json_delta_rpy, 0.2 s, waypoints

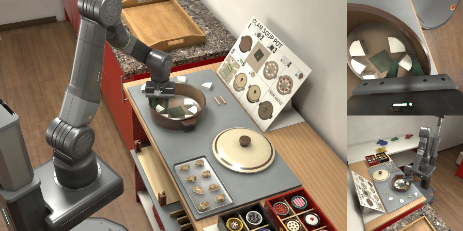R 472 19 40, 0 0 -100, -71 70 0, 35. Base. Camera -408 -944 1179, 52 53 -67, 72 -69 2

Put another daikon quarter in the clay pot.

{"arm": {"position": {"x": 0.0, "y": -0.1, "z": 0.1}, "rotation": {"roll": 0.0, "pitch": -0.1, "yaw": 0.0}, "grip": 0.46}, "base": {"forward": -0.1, "left": 0.0, "turn_left": 0.0}}
